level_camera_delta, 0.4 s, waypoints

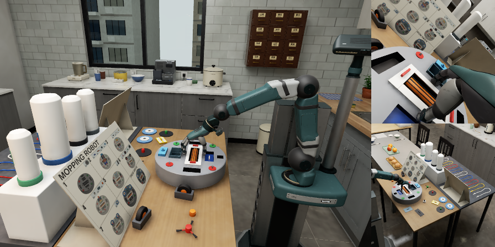R 53 541 986, -1 100 2, -99 -1 10, 77, tips 15 1 124, 24 93 126, 7 92 125. Base. Camera 1495, 1 37 93, 100 -2 0

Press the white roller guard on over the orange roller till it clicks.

R500497500500500500505t500497500i500502500m500503500 B500500501
